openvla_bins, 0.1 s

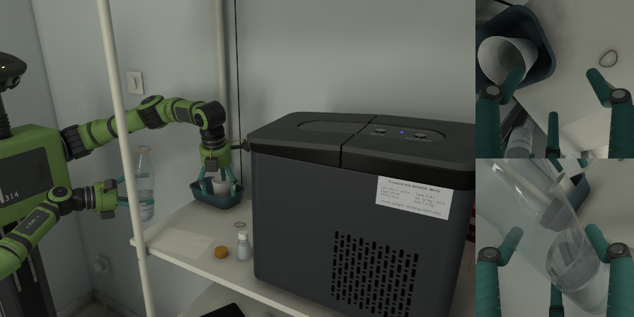R -262 96 1060, 90 -7 44, 40 56 -73, 81. L -49 85 1039, 9 84 53, 78 27 -57, 81. Camera 530, -4 -93 -35

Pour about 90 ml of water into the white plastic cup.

127 128 113 119 137 123 192 128 138 112 119 133 127 157
